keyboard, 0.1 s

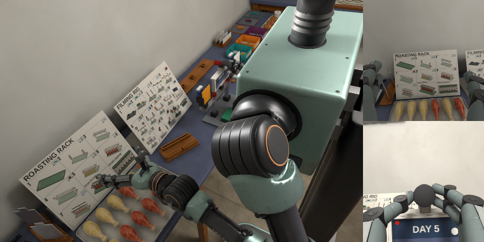R 151 702 1078, -79 -34 52, 55 -1 83, 24, tips 0 -21 145, 12 21 146, -12 20 146. L -252 617 469, -80 18 57, 59 11 80, 126, tips 0 75 145, 12 -74 147, -12 -74 147. Base. Camera 1000, -8 69 72, 99 11 0

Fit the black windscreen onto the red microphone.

R> x15 thumb 0 -6 3 index 0 4 1 middle 0 4 2
